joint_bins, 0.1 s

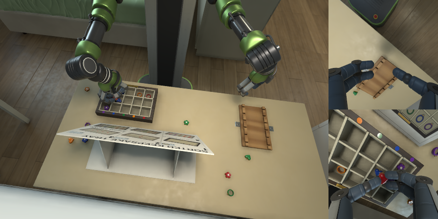R joints 2 -3 88 30 -108 54, 399 -184 52, 3 -3 -100, 61 -79 4, 7, tips 0 -13 130, 12 12 131, -12 11 131. L joints 19 -13 107 -40 -101 -82, 322 379 110, 0 0 -100, -54 84 0, 36, tips 0 27 130, 12 -26 131, -12 -26 131. Torso joints 761. Base. Camera 797 56 730, -48 -3 -88, -11 99 3

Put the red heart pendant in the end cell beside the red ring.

120 126 131 113 126 99 0 128 128 128 128 128 128 128 128 128 128 128 128 128 128 128 73 128 128 128 128 128 128 128 128 128 128 128 128 128
